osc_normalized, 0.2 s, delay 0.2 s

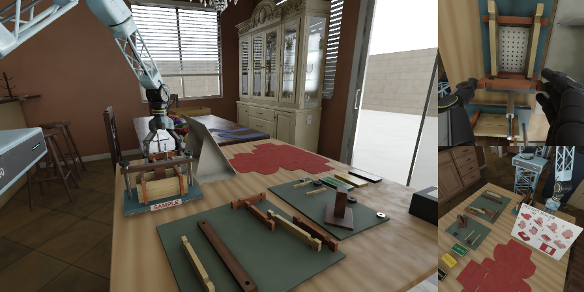R 556 470 115, -2 0 -100, 100 -1 -2, 136, tips 0 -80 176, 30 69 179, 0 79 177, -30 69 179. Base. Camera 411 -574 439, 37 88 -29, 92 -40 -4

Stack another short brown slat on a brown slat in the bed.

[0.000, 0.000, 0.000, 0.000, 0.000, 0.000, -0.59, 0.000, 0.000, 0.000, 0.000, 0.000, 0.000, 0.000, 0.000, 0.000, 0.000, 0.000, 0.000, 0.000, 0.000, 0.000]
